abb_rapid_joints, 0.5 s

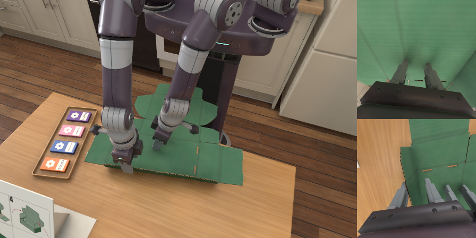R joints -12 62 20 69 0 29 -90, 513 -97 64, 0 0 -100, -98 -21 0, 44. L joints -30 44 66 52 56 17 -112, 380 -60 18, 1 -29 -96, 100 2 0, 44. Torso joints 865. Base. Camera 813 163 741, -59 -21 -78, -35 94 1
T_ROB_R: MoveAbsJ [-11.5,62.3,20.1,69.0,-0.1,28.9,-90.2], vmax, fine, tool0;
T_ROB_R: g_MoveTo 44.4;
T_ROB_L: MoveAbsJ [-30.0,43.7,65.8,51.7,55.6,17.3,-112.2], vmax, fine, tool0;
T_ROB_L: g_MoveTo 44.4;
Set_torso [864.8];
Set_base [0.0,0.0,0.0];

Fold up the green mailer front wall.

T_ROB_R: MoveAbsJ [-11.4,62.6,20.2,69.0,0.2,28.8,-90.6], vmax, fine, tool0;
T_ROB_R: g_MoveTo 44.1;
T_ROB_L: MoveAbsJ [-30.0,45.1,65.9,50.3,56.2,16.9,-112.6], vmax, fine, tool0;
Set_base [0.1,0.0,0.0];
